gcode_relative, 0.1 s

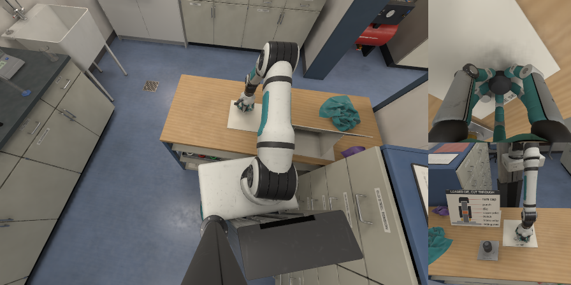R 629 -135 26, 0 0 -100, 89 -45 0, 39, tips 0 -26 146, 26 -8 147, 16 23 146, -16 22 146, -25 -8 146. Base. Camera 2 177 934, 40 -6 -92, -15 -99 0

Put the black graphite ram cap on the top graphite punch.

G91 G1 X-0.2 Y-1.0 Z13.1 A0.0 B0.0 C0.0 S23.9
